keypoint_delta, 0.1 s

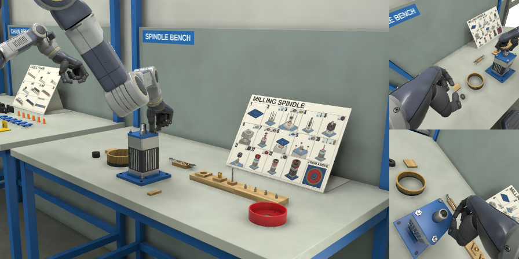R -130 372 1563, -1 100 0, 33 1 94, 0, tips 18 36 105, 19 56 108, 7 44 63, -10 43 56, -22 42 51. L -459 230 1775, 18 94 -29, -86 1 -51, 8, tips 18 -30 106, 18 -64 108, 6 -43 74, -10 -40 66, -21 -39 59. Base. Camera 1382, 0 22 98, 100 -1 0

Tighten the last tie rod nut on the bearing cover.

R498500499493499500512499499t501507497i502492496m500500500r500500500l501499501 L499500500497500498505500502t500500500i499500500m500500500r500500499l500500500 B500500500
